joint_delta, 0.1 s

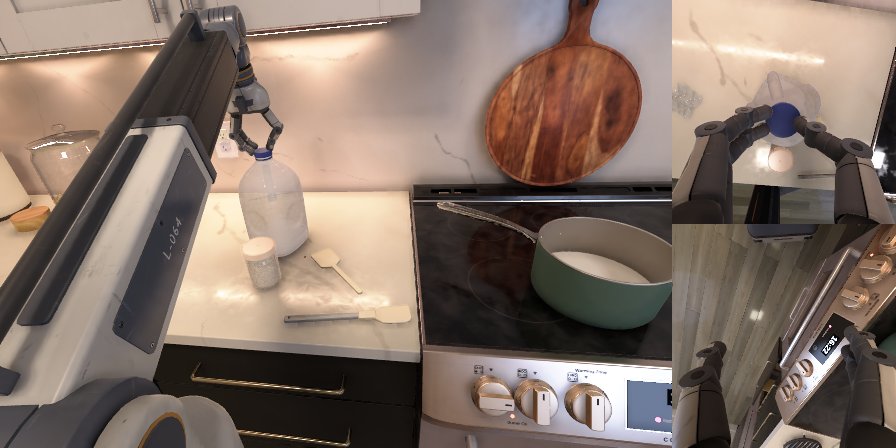R joints -14 102 227 0 -102 -76, 662 -16 162, 0 0 -100, 0 100 0, 126, tips 0 -75 146, 12 74 147, -12 74 147. L joints 69 111 217 2 -96 86, 289 780 261, 12 23 -97, 91 -42 1, 24, tips 0 19 142, 12 -21 145, -12 -24 146. Torso joints 678. Camera 213 7 483, 25 82 -51, 94 -34 -8

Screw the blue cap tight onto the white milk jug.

R499501501499499501500 L504486501510503440485t500482493i500515495m500518494 T499
